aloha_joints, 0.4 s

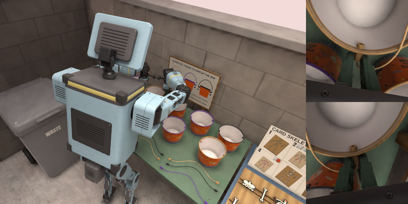R joints 92 17 -85 59 78 -86 -53, 594 -144 125, 0 -2 -100, 100 9 0, 12. L joints 94 8 -90 56 83 -84 -36, 576 59 125, -1 0 -100, -100 -9 1, 12. Torso joints 489. Base. Camera -610 -516 1081, 71 29 -64, 42 -91 5
[1.641, 0.138, -1.566, 0.981, 1.443, -1.466, -0.630, 0.11, 1.604, 0.303, -1.479, 1.035, 1.366, -1.500, -0.927, 0.11, 0.489, 0.000, 0.000, 0.000]

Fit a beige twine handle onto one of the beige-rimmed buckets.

[1.642, 0.099, -1.564, 0.942, 1.441, -1.470, -0.629, 0.00, 1.604, 0.275, -1.476, 1.022, 1.363, -1.503, -0.915, 0.00, 0.489, 0.000, 0.000, 0.000]
